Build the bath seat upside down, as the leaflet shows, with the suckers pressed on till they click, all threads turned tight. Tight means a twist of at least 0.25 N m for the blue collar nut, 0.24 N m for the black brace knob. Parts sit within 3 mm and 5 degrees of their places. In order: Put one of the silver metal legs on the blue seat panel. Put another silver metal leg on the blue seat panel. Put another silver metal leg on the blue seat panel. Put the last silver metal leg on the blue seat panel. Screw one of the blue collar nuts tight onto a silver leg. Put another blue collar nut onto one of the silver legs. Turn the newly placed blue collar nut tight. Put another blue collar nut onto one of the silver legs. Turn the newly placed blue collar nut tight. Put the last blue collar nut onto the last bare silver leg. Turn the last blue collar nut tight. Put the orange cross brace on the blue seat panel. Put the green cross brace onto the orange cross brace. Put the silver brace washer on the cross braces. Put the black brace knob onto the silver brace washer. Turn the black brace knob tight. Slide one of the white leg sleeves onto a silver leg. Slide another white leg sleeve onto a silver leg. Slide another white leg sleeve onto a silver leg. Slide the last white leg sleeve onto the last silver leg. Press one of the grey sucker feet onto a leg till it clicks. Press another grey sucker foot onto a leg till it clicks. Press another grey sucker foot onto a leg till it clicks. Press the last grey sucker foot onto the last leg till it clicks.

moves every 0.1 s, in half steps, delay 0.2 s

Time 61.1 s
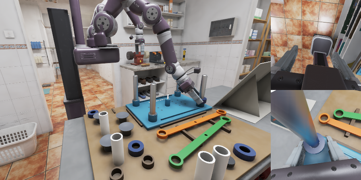C518 R587567400561572468454500411057e520462421 L510513547500600500542500409094e466406527

R515498505
R500498517
R482498521
R470498524
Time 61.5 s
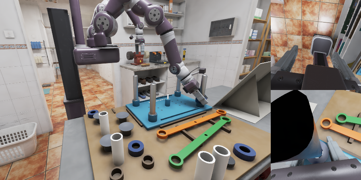C518 R591567399561572468453500412057e523463420 L510513546500600500542500409094e466406527

R468496522
R470498511
R478498493
R494498483
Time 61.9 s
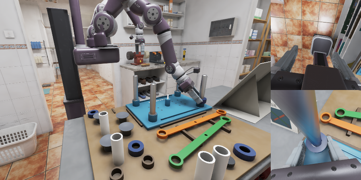C518 R586567403561572467453500412056e521462422 L511513546500600500542500409094e466406527

R516498479
R528498477
R530498476
R523498487
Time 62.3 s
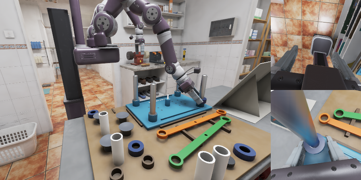C518 R587567400561572468454500411057e520462421 L510513547500600500542500409094e466406527

R515498507
R502498516
R482498519
R470498522
